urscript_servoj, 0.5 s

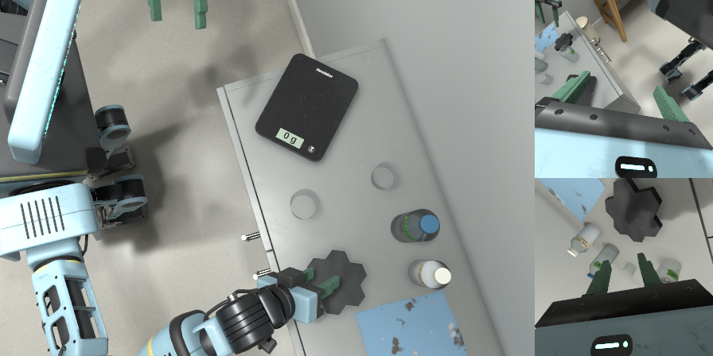R joints 24 108 38 92 -77 63 -51, 618 -508 122, 69 7 -72, -67 45 -60, 46. L joints 145 28 -59 84 -46 88 -70, 502 38 204, -26 -73 -63, -66 61 -44, 110. Torso joints 136. Camera 546 -432 942, 4 17 -99, 96 -29 -1
servoj([0.4178, 1.8914, 0.6699, 1.5980, -1.3490, 1.1044, -0.8893]) # right
rq_move(147) # right
servoj([2.5323, 0.4970, -1.0218, 1.4695, -0.8000, 1.5423, -1.2262]) # left
rq_move(0) # left
set_torso([0.136])

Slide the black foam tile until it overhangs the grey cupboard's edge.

servoj([0.2229, 2.0035, 0.6632, 1.4999, -1.4974, 0.8775, -1.1005]) # right
rq_move(171) # right
servoj([2.5341, 0.4971, -1.0206, 1.4695, -0.7989, 1.5429, -1.2249]) # left
